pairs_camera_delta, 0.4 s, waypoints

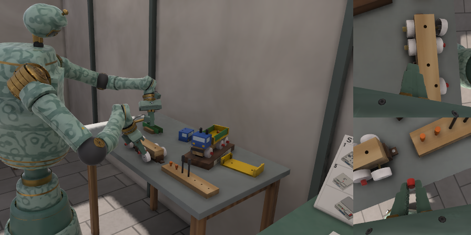R -150 147 1333, 37 79 49, 49 29 -82, 13. L -128 33 1563, 11 99 -7, -92 7 -38, 0. Base. Camera 658, 4 -95 -31

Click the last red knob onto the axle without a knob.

R: position x=-19 y=-3 z=+60 rotation rx=+13.6 ry=-1.0 rz=-22.1 grip=-13 | L: position x=+74 y=+53 z=-41 rotation rx=-0.3 ry=-13.7 rz=-5.5 grip=+1
